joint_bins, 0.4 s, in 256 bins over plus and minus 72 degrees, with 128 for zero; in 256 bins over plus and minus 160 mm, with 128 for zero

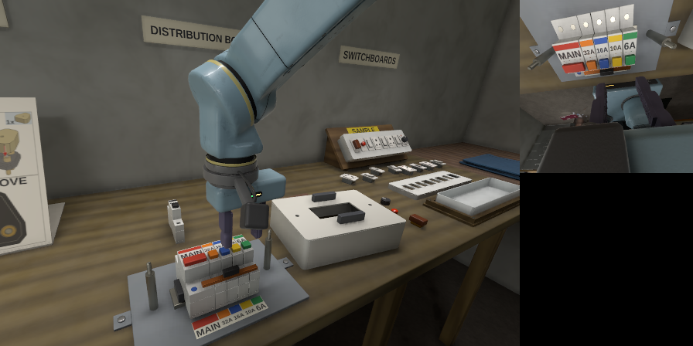R joints -7 5 13 125 -17 59 1, 387 114 120, 0 0 -100, 6 -100 0, 38. Torso joints 394. Camera 106 238 333, 81 -48 -35, -49 -87 6

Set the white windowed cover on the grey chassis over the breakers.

145 130 120 125 128 129 61 135 128
